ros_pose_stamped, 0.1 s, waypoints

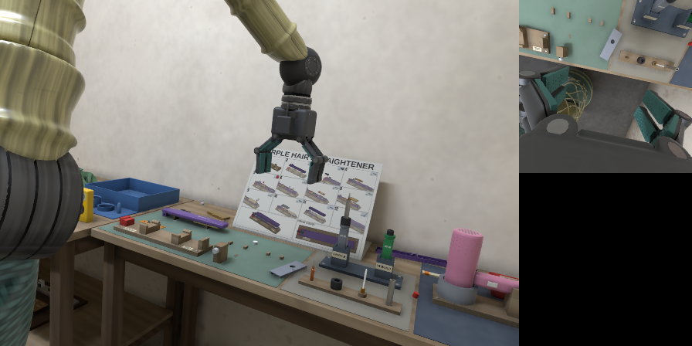R 579 -305 243, 0 0 -100, 0 -100 0, 112. Base. Camera -101 -634 368, 85 50 -16, 52 -85 10
pose: {position: {x: 0.5790, y: -0.3047, z: 0.2431}, orientation: {x: -1.000, y: 0.000, z: -0.001, w: 0.000}}
gripper: {position: 0.1119}
base: {forward: 0.0000, left: 0.0000, turn_left: 0.000}

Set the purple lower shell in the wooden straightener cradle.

pose: {position: {x: 0.5903, y: -0.3131, z: 0.2557}, orientation: {x: -1.000, y: 0.000, z: 0.000, w: 0.000}}
base: {forward: 0.0000, left: 0.0000, turn_left: -0.001}
